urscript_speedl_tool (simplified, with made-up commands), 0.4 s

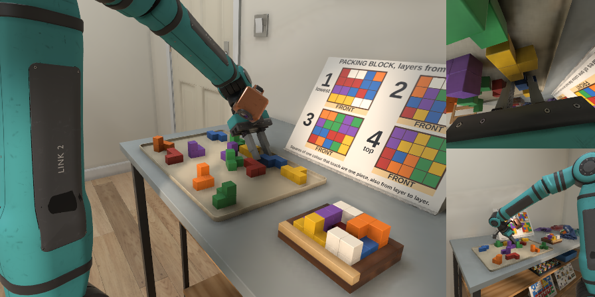R 103 296 735, 32 77 -56, 86 0 50, 27. Camera 321, 0 35 94, 100 0 0

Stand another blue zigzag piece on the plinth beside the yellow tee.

speedl(in_tool([-0.013, 0.000, -0.013, 0.00, 0.00, 0.00]), a=5)
rq_move(254)
